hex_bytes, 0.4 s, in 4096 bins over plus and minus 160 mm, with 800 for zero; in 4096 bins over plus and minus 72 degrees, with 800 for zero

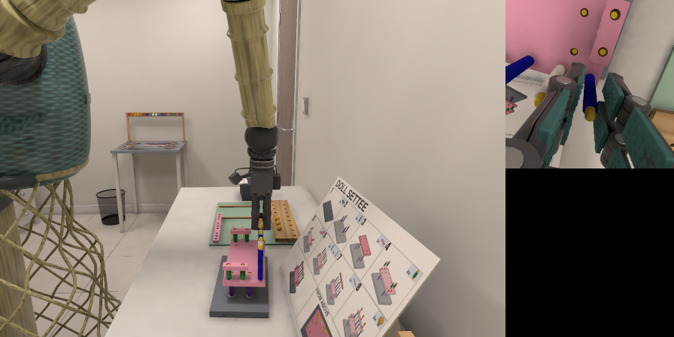R 24 355 822, 0 100 0, 3 0 100, 20. Base. Camera 493, 0 25 97, 100 0 0

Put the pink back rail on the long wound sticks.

7FD7FD75D800800800D24800800800
